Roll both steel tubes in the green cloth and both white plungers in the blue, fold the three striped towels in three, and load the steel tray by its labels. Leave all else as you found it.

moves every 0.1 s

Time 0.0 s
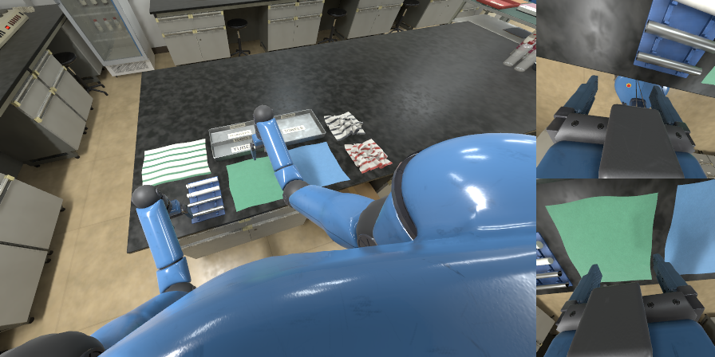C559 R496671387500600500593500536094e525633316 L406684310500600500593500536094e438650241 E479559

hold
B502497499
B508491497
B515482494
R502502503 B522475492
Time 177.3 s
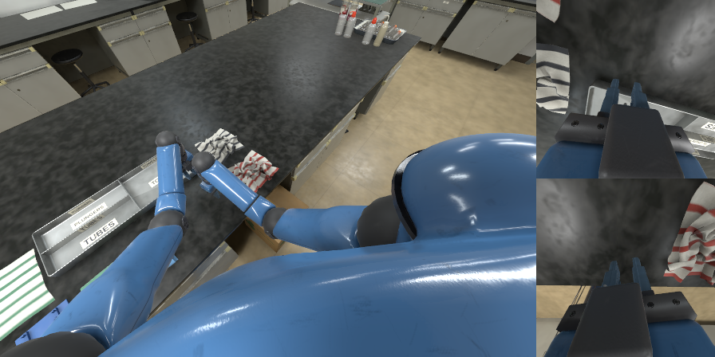C559 R446681340500600500550500587026e505638292 L409680364500600500444500417025e426626284 E479559

B499470438
B500474446
B501479458
B501486471
B500494486
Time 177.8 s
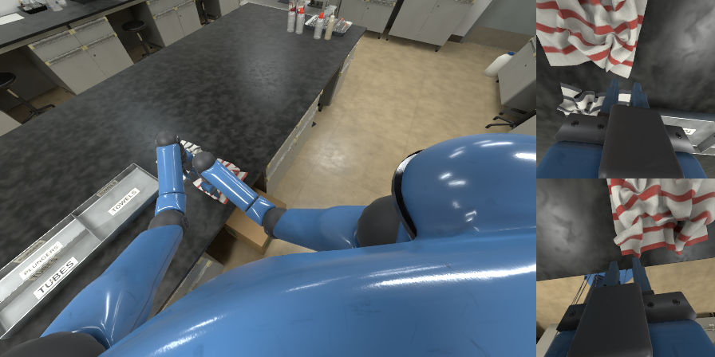C559 R445681340499600499550501587026e506638293 L408680364499600499444499417025e427626286 E479559

hold
hold
hold
hold
hold
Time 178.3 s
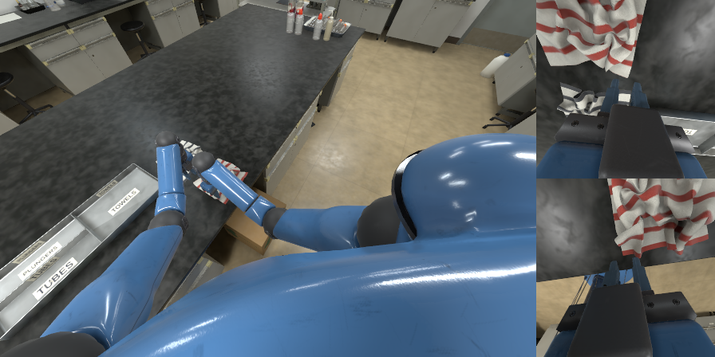C559 R446681341500600500550500587026e508638293 L409680364500600500444500417025e430626287 E479559

hold
hold
hold
R499507500500499500500 L499507500
R500514501 L500515500500501500500
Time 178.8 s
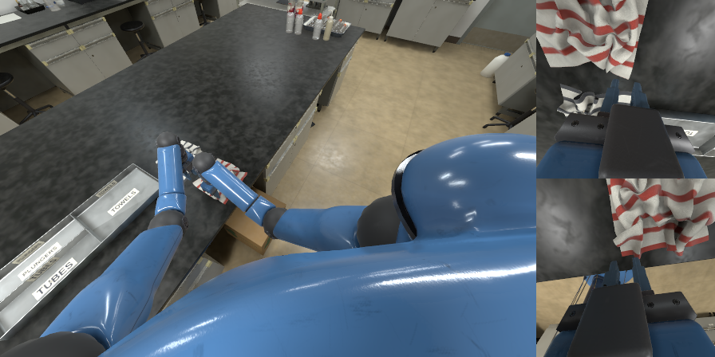C559 R446683341500600500549500587026e509638294 L409682364500600500444500417025e429626287 E479559

R502519501500498500500 L501520501
R502521502500498500497 L501521501500501500500
R501521502 L500521501500502500500
R500519501501499500500 L500520500
R500517500501499500497 L500517500
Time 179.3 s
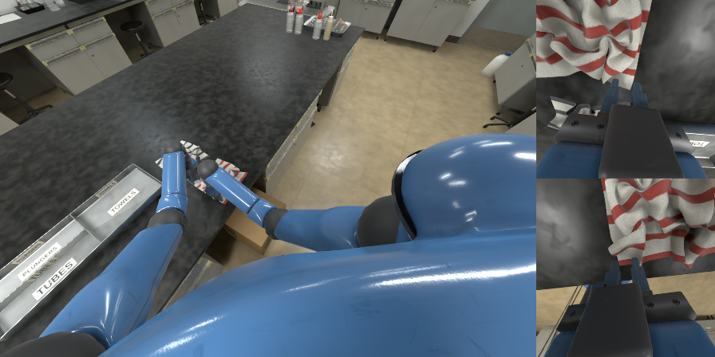C559 R446694341500600500547500588023e509639293 L409694364500600499442499418025e429625288 E479559

R501514500500499500500 L500514501
R501512501 L500511501501500500500
R501510501 L500510501
R500508500 L500509500
R500506500 L500506500
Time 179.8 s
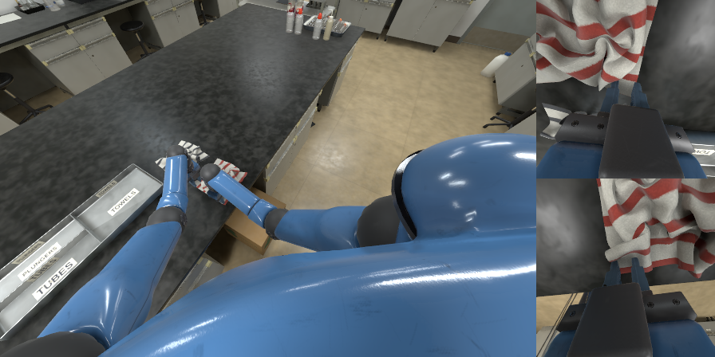C559 R446700342500600500546500589023e509639293 L409700365500600500442500418025e429624289 E479559

L501503500500500500497
R500500500
L500499500
L500499500500500500496
hold
L500500499500500500503
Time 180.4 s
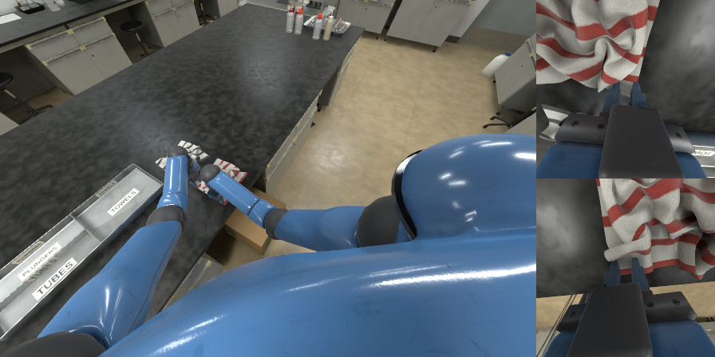C559 R446700342500600500546500589023e509639293 L409700365500600500442500418021e429624289 E479559

hold
hold
L500499500
hold
hold
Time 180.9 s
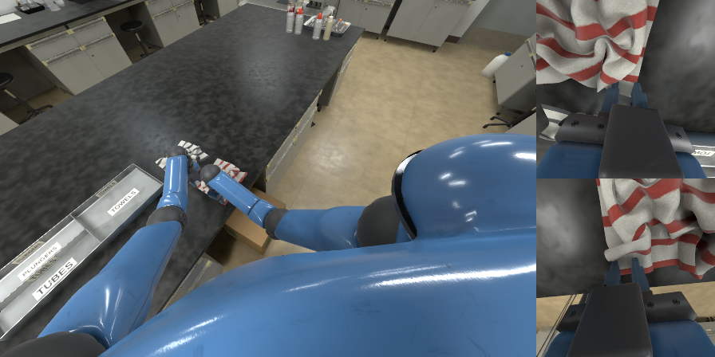C559 R446700342500600500546500589023e509639293 L409700365500600500442500418024e429624289 E479559

hold
L501500501
hold
L500499500
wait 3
R500500500 L500501500
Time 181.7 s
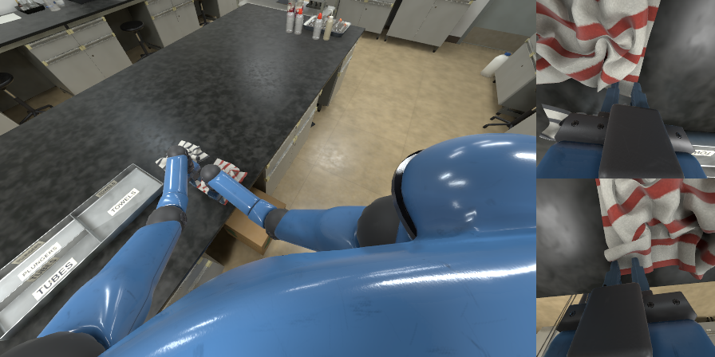C559 R446700342500600500546500589023e509639293 L409700365500600500442500418024e429624289 E479559

R500501500
R500502500 L500502500
R500503500 L500502500
R500503500 L500502500
L500503500
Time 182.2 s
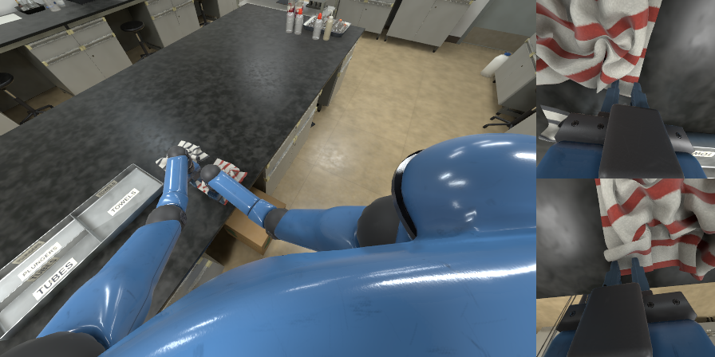C559 R446701342500600500546500589023e509639293 L409701365500600500442500418024e428623290 E479559

L500503500
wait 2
R500503500500500500497 L500503500500500500496
L501503500
R501503501500500500493 L501503501500500500492
L501503501
R501503502500500500490 L501503501500500499495
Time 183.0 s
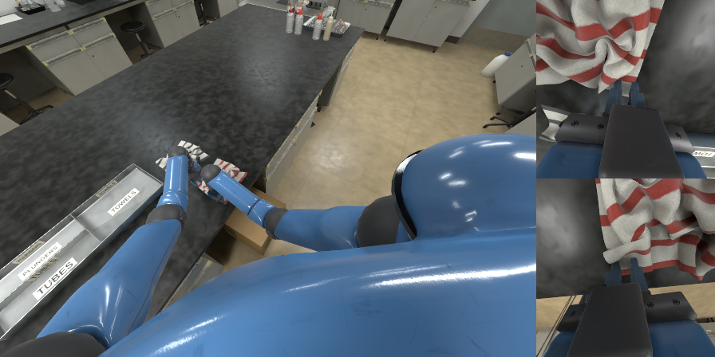C559 R446701343500600500546500589016e509639294 L409701366500600500442500418017e428623291 E479559

L501503501
R502503502500500500496 L501503501499500500497
R502503502 L502503502
R502504502500500500497 L502503502500500500497
R501503502 L502503501
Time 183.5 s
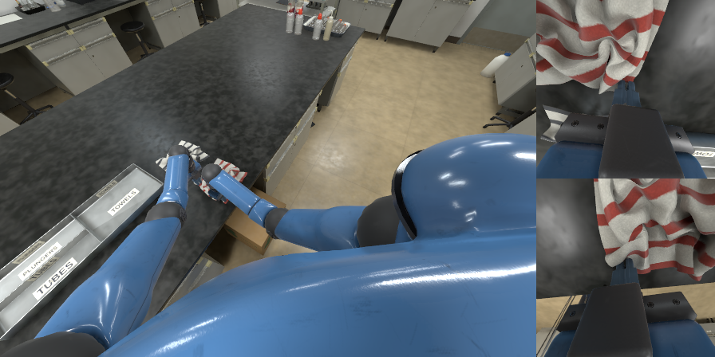C559 R447701343499600500546500589004e509639294 L410701367500600500442500418004e428621292 E479559

R501503502500500499495 L502503501500500500495
R501504502
R502503502 L501503501
L501504501
hold
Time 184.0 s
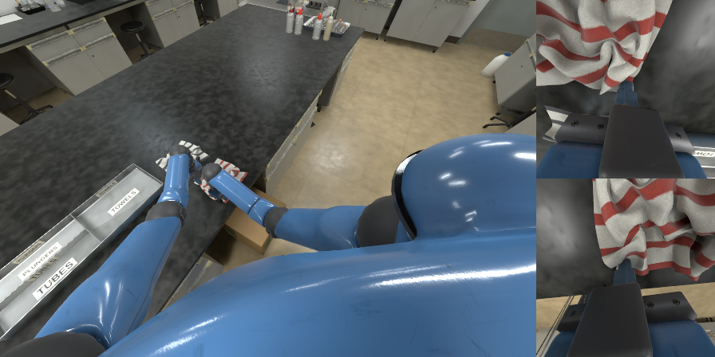C559 R447701344500600500546500589000e509639294 L410701367500600500442500418000e429621293 E479559

hold
L500503500
R501504500
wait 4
R501501500 L501501500
R501499500499500500500 L501499500
R500496500 L500496500
R500494500500500500510 L500494500500500499510
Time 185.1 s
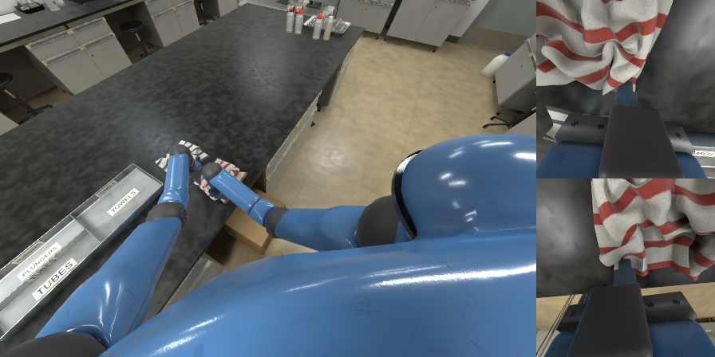C559 R447700344500600500546500589000e510639294 L411700367500600500442500418000e429622291 E479559

R500495500 L501495500
R501496500500500500528 L501496500500500500528
R501497501 L501497500
R501498501500501500523 L501498501500500500540
R501499501 L502499501
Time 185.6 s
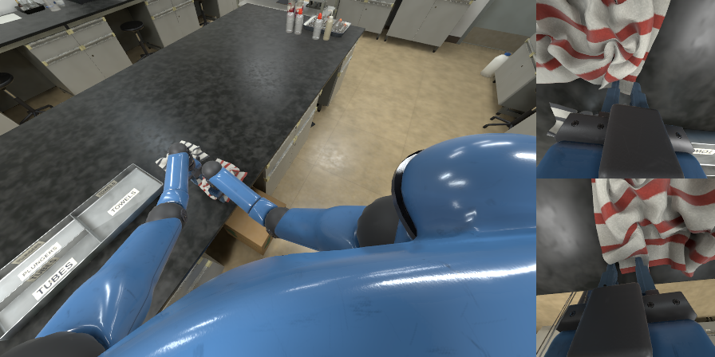C559 R448698344500600500546500589042e510639294 L411698367501600500442500419030e429622291 E479559

R501499501 L502499501
L501499500
hold
hold
hold
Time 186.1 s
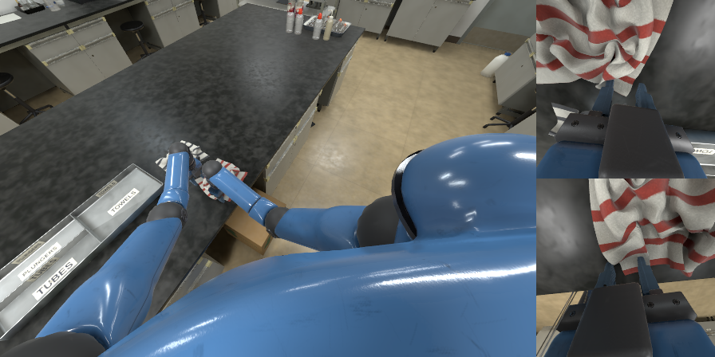C559 R448698344500600500547500588042e510639294 L411698367501600500442500419041e429622291 E479559

R503499503501496499503 L502499503501505499503
R506499506502492499504 L504499506502509498504
R507499507503491499500 L504499507502511498500
R507499506503491499500 L504499507503511498500
R505499505503494499500 L504499506502508498500
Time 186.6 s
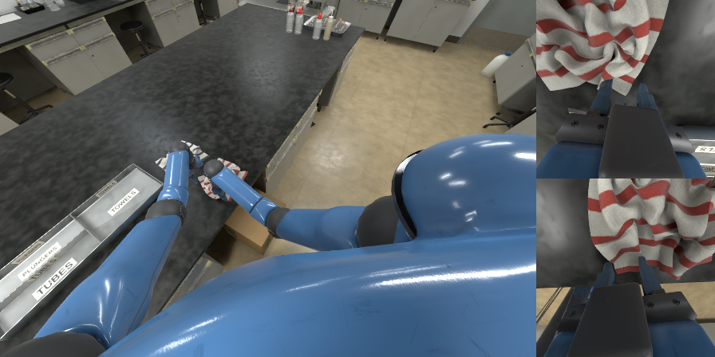C559 R451697347501600504534496594046e511639294 L413698370504600503429505429045e429620293 E479559

R503501503502496499500 L502500503501504499500
R501503501 L501503501501502500500
R500505500 L500505500
R500506500 L500506500
R500506500 L500506500
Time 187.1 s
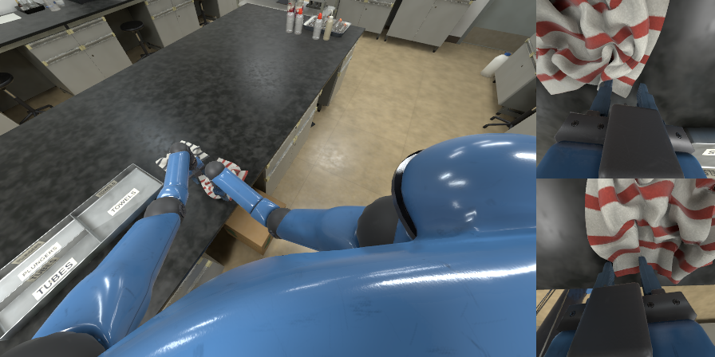C559 R451700348502600505532494595046e511640294 L414700371505600504427506431045e429619294 E479559

R500504500
hold
hold
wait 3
R500501499 L500501500
R500502499 L500502500
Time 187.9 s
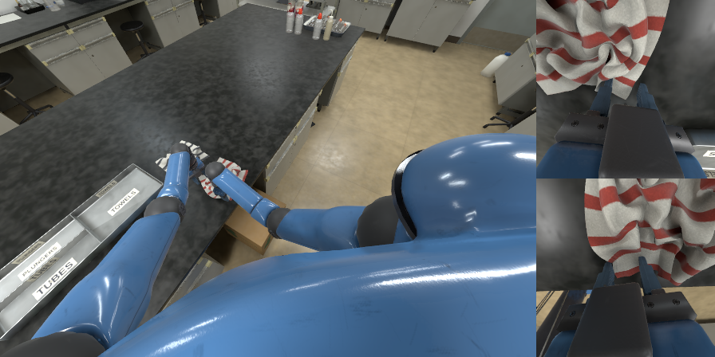C559 R451700348502600505532494595046e511640294 L414701371505600504427506431045e429618295 E479559

L500502500
R500502500 L500503500
hold
R500502501500500500495 L500502500500500500495
R501503502 L501502501
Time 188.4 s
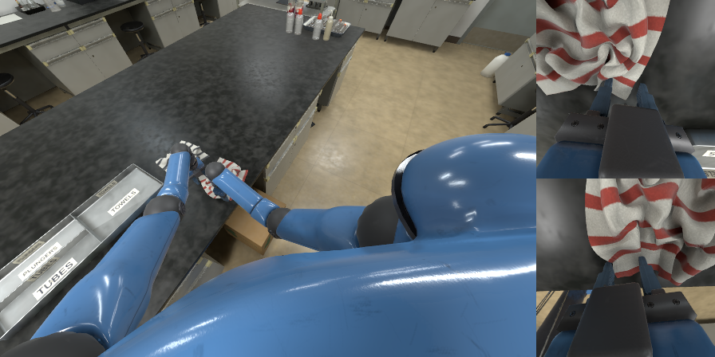C559 R451701348502600505532494595046e511639294 L413701371504600504427506431045e428618295 E479559

R501502503500500500490 L502503502500500499489
R501502503 L503502502
R501502504500500500493 L503502503500500499486
R501502504 L503502503
R501502504500500500494 L504502504501500500493
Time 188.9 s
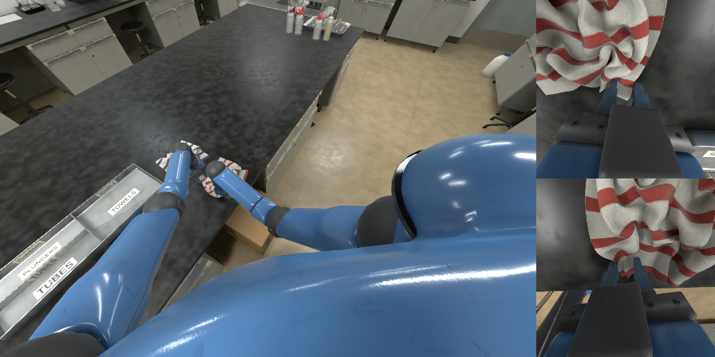C559 R452701350502600505532495595029e511639295 L414701372505600503428506431030e429615297 E479559

R502502504 L504502503
R502502503500500500494 L503502503500501499494
R501502503 L503503503
R501502503500500500494 L503502503500500500494
R501502504 L504502503
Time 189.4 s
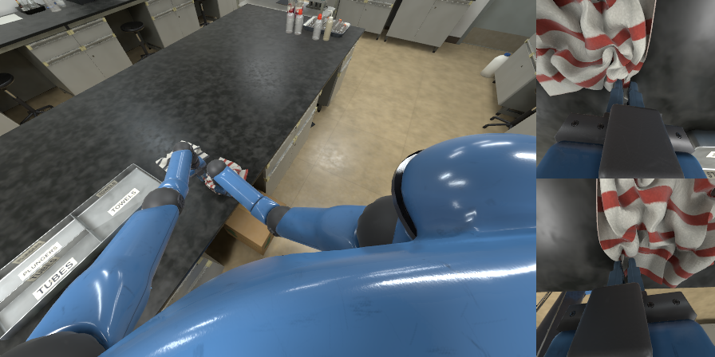C559 R452701351502600506532494595012e511639296 L416701374504600504427506431013e429613299 E479559

R502503503500500500496 L503503502500500499495
R502502503 L502503502
R502502503 L502503501500500500495
R501502504 L502502501500500500495
R501503503 L502502501
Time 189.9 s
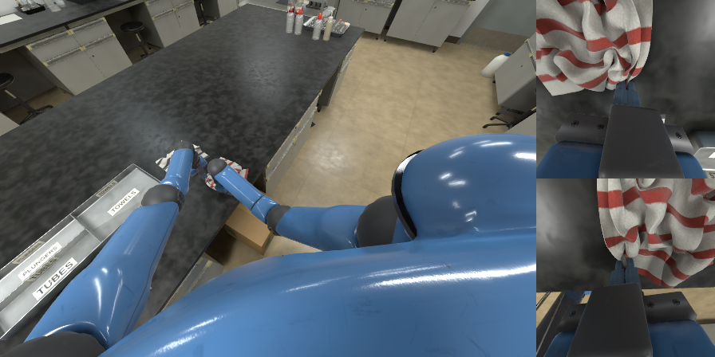C559 R452700352502600506532494595007e511639296 L417701375505600504427506431003e429611300 E479559

hold
R501502501
hold
L501503499
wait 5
R500496499499500499500 L499496499499497500500
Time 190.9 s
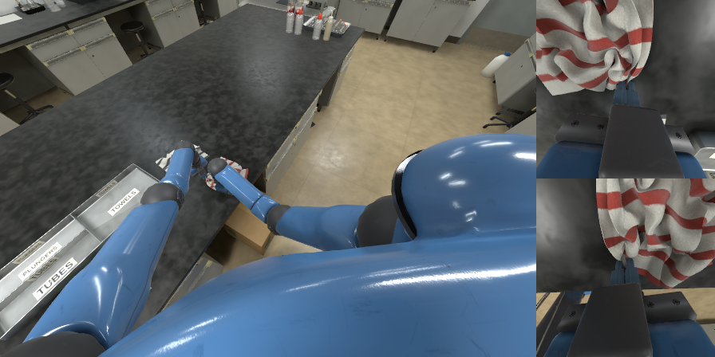C559 R452700353502600506532494595007e511639296 L417701375505600504427507431003e429610301 E479559

R500489498 L498489499499494501500
R499483498500500500495 L497483499500491501500
R500480498500499500500 L497480498500490501500
R500479498 L497479497500489501500
R500480500500498500500 L498480497500489500500
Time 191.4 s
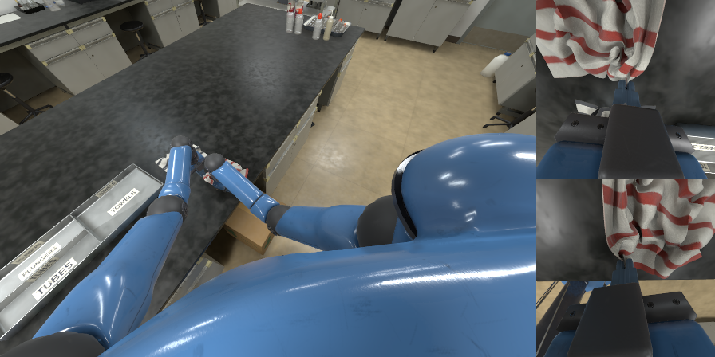C559 R452692352502600505531495595004e511638296 L416692374502600505440505420003e431619294 E479559

R502482501501497499500 L498482496501489499500
R504483503502497499500 L498483494502488499500
R505484503503496499500 L498484492503488499500
R507483504505495499500 L497484491504488499500
R508483505506495499500 L497483489505487498500
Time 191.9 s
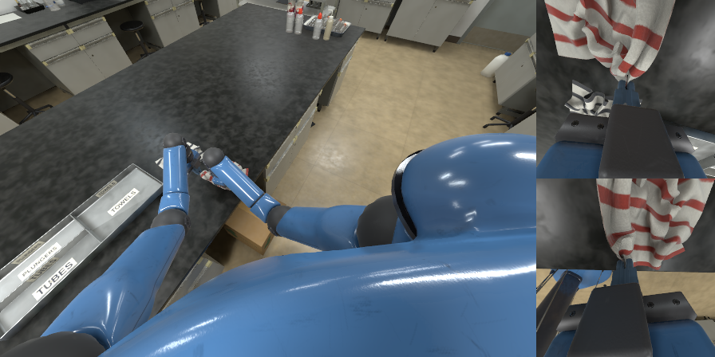C559 R455682353503599510524489597004e512639295 L414683370503599510459510409003e431627287 E479559

R508483506506494499500 L497483488506486498500
R509484506507494499500 L497483488507487498500
R509484507508494499500 L498483489507488498500
R509483507508493499500 L498483489507488498500
R510481507508493498500 L498482489508488498500
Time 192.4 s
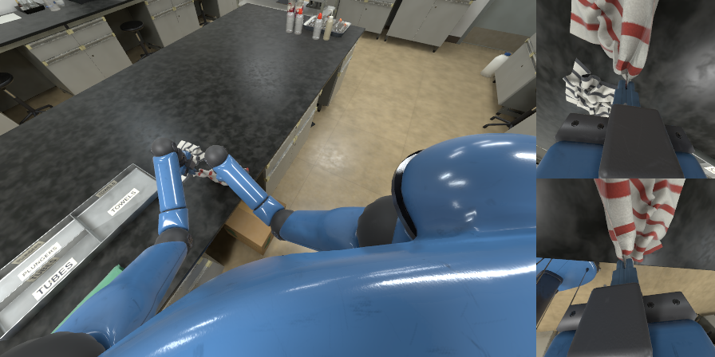C559 R459673357502597524512476596004e515641292 L413673364502597524483524404003e432636275 E479559

R510481507509493498500 L498481489508489498500
R509481506509493499500 L499481490508490498500
R508480506509494500500 L500480492508492498500
R508479506509494500500 L500478494509493498500
R507476506510494499500 L501477494510493499500
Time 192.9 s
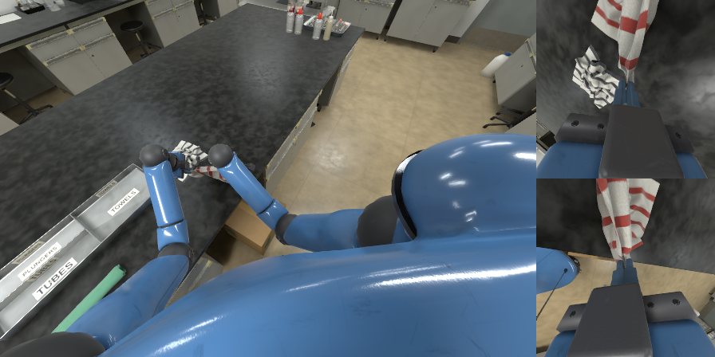C559 R464662360499592540500460592004e518643289 L413662359501592540501540408003e433641266 E479559

R508475506511494500500 L501476493510493501500
R508474506512494500500 L501473493511493501500
R508473507512494501500 L502472493512492502500
R507472507513493501500 L503472493513493502500
R508472506513493501500 L503472494513493503500
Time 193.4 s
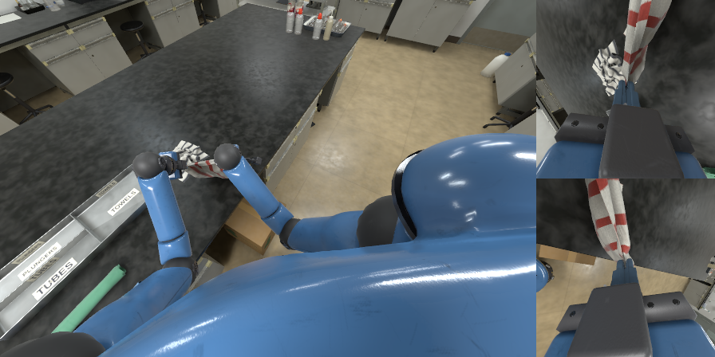C559 R467647364492581558489441580004e521645286 L414647355493581558512559420003e436645258 E479559

R507472506513494502500 L503472495512493503500
R507472507512495502500 L503472495512494503500
R508472507512496502500 L503472497511495503500
R508473506511496502500 L504474498510495504500
R508473506510496502500 L504473498510495504500
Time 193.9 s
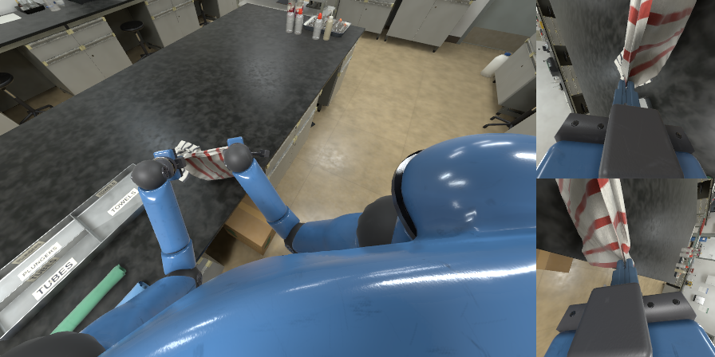C559 R470632367482566573484425564004e525647284 L418632353483566573516575436003e440647252 E479559

R509472507510497502500 L505472498510496504500
R509470507511497503500 L505471498510496504500
R509470507511497503500 L505470498510495504500
R509471506510497503500 L505471498510495504500
R509473506509498503500 L504472498509495504500
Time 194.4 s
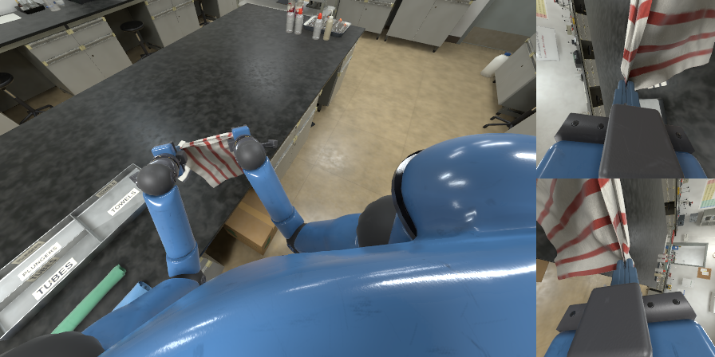C559 R474616369472550582485413547003e527647284 L422617352475550583516587453003e442648251 E479559

R508475506509498502500 L504475499508495504500
R507477506508499502500 L503478499507496503500
R507482505506499502500 L502482499505497503500
R506486504504500502500 L500486499504497503500
R504492503 L499493500
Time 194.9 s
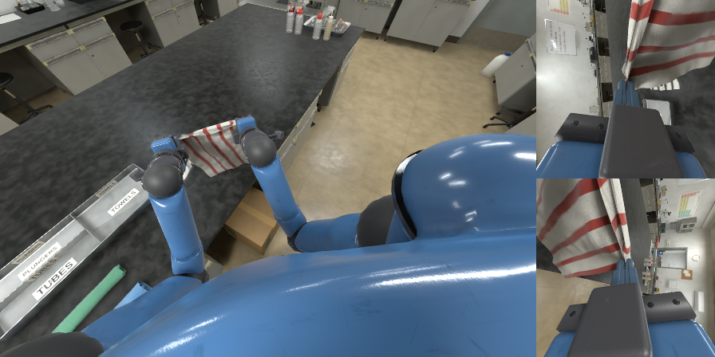C559 R476606371467538586487408536003e528647285 L425606351469539587514592464003e444647253 E479559

R503497502501501500500 L497498500
hold
hold
hold
hold
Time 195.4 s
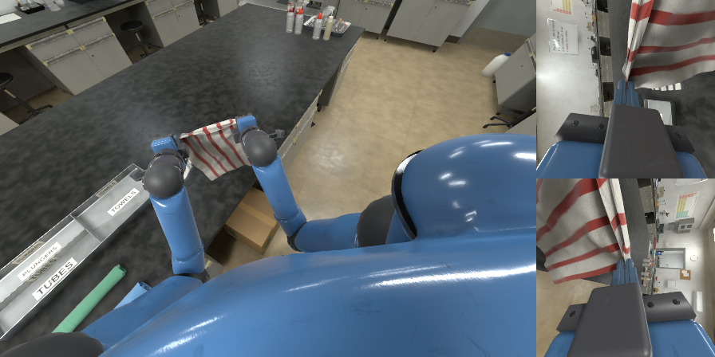C559 R476605371466538586487407535003e528647285 L425605351468538587514593465003e445647253 E479559

hold
hold
hold
hold
R501500501 L498500500
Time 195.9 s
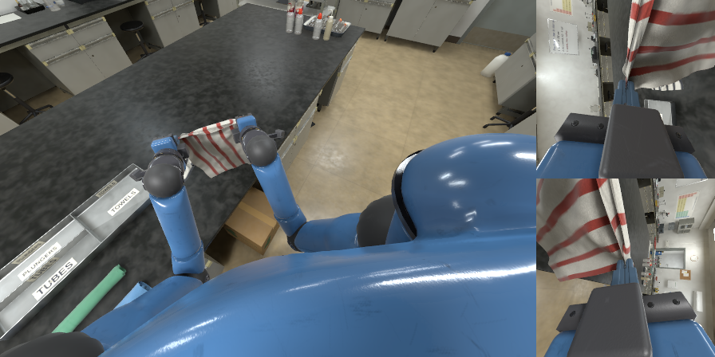C559 R476605371466538586487407535003e528647285 L425605351468538587514593465003e445647253 E479559

R500500501 L500500501
R499500501 L501500501
R498501500 L501500501
hold
hold
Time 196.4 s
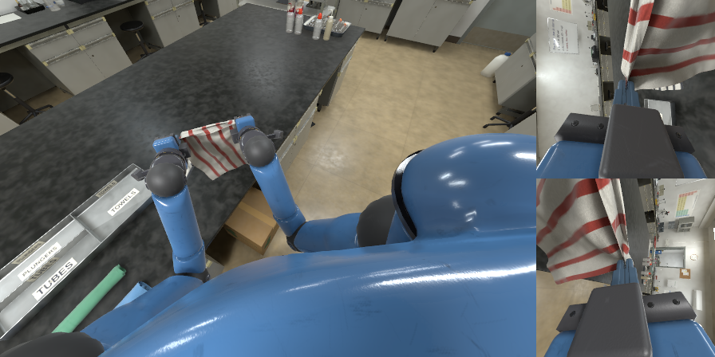C559 R476605371467538587487407535003e527647285 L426605352467538587514593465003e445647253 E479559

R500500500
L500500501
hold
hold
hold
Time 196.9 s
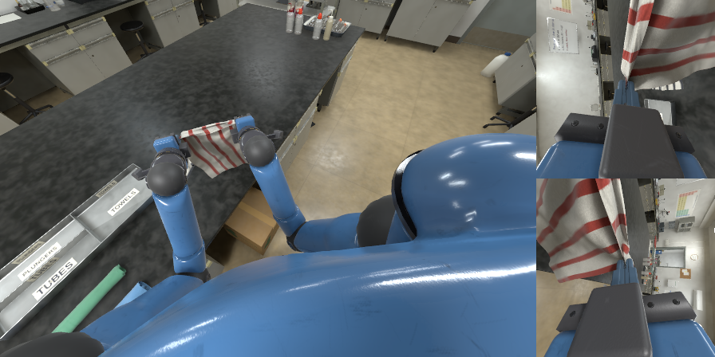C559 R476605371467538587487407535003e527647285 L426605352467538586514592465003e445647254 E479559

hold
hold
B500502504
B499508515
B499515530
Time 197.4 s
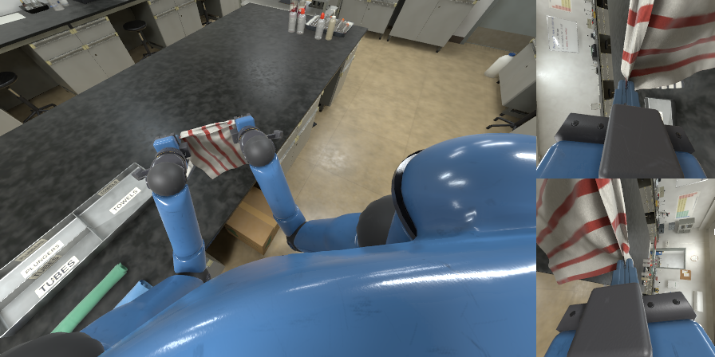C559 R475605371467538587487407536003e526647285 L425605352467538586513592464003e444647253 E479559

B498522545
B497529557
B496533565
B495535569
B495535570
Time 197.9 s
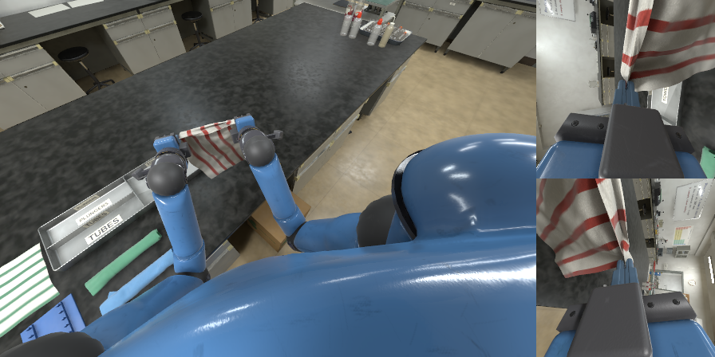C559 R476605371467538587487407536003e528647285 L426605352467538586514592464003e446647253 E479559

B495534568
B496531563
B496526554
B498520542
B499513528
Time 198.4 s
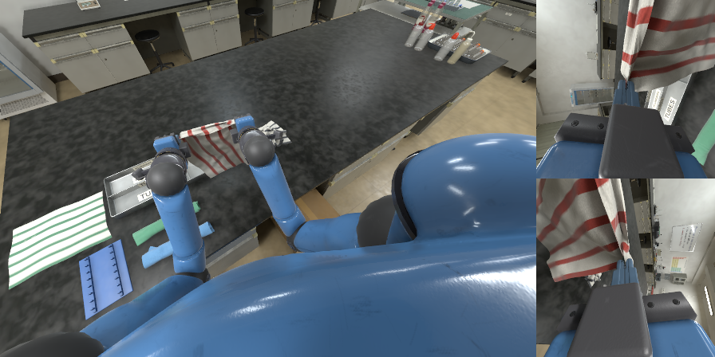C559 R476605372468538587487407535003e528647286 L426605352468538587514592465003e446647254 E479559

B500506513
hold
hold
hold
hold
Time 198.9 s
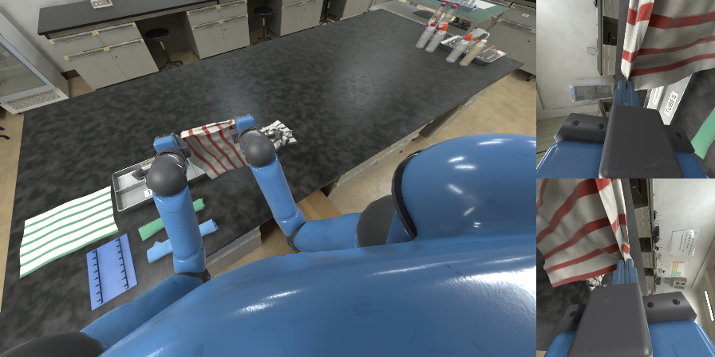C559 R475605371467538587487407536003e526647285 L426605352467538586513592464003e444647253 E479559

hold
hold
hold
hold
hold
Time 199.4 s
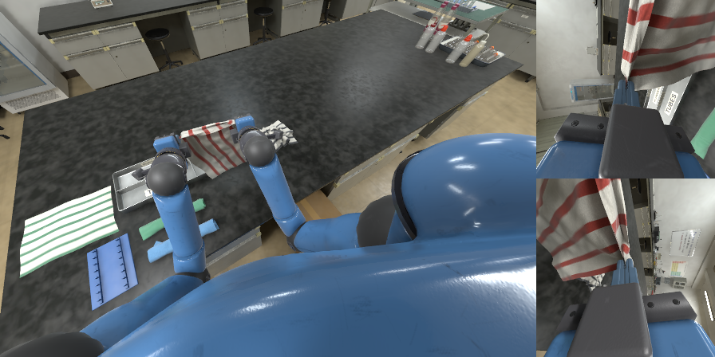C559 R476605371467538587487407535003e527647285 L426605352467538586514592465003e445647254 E479559

hold
hold
hold
hold
hold
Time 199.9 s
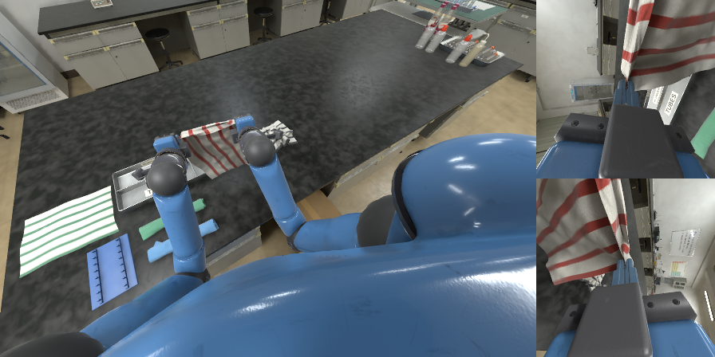C559 R476605371467538587487407535003e527647285 L426605352467538586514592465003e445647254 E479559

hold
hold
hold
hold
hold
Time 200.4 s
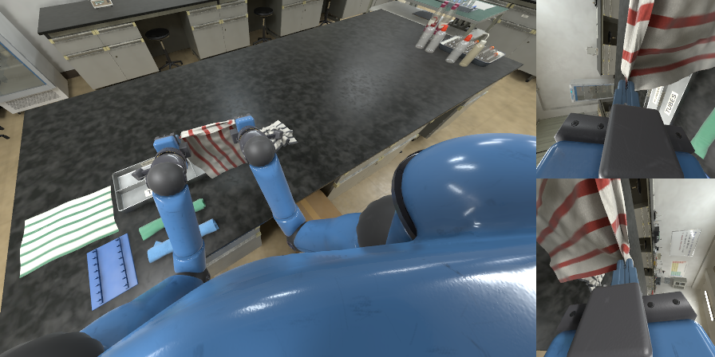C559 R476605371467538587487407535003e527647285 L426605352467538586514592464003e445647254 E479559

hold
hold
hold
hold
R501502507500498500500 L502500504500498500500
